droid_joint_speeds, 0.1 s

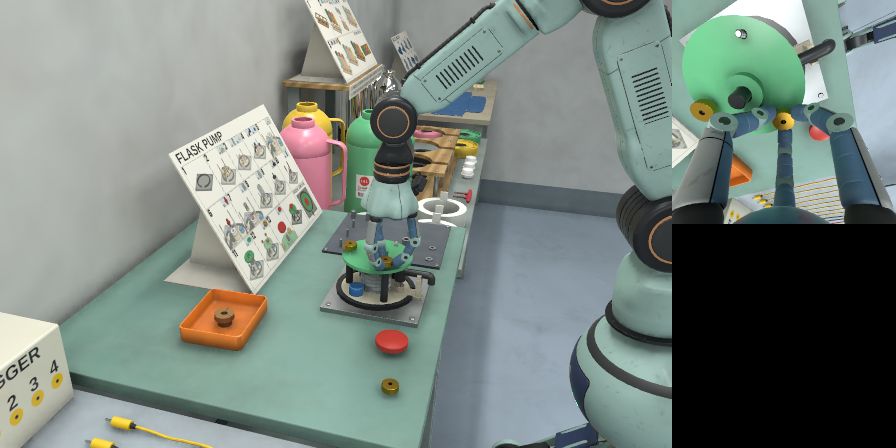R joints -6 6 116 -2 47 -119, 387 38 104, 1 0 -100, -59 81 -1, 20, tips 0 -19 147, 16 8 147, -15 10 147. Torso joints 189. Base. Camera 222 915 568, 26 -87 -41, -96 -29 1

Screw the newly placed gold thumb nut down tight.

[0.00, 0.02, -0.01, 0.01, 0.00, 2.23, 0.96, 0.000, 0.000, 0.000, 0.000, 0.000, 0.000, -0.003, -0.010, 0.000, 0.000, 0.000, 0.000, 0.00]
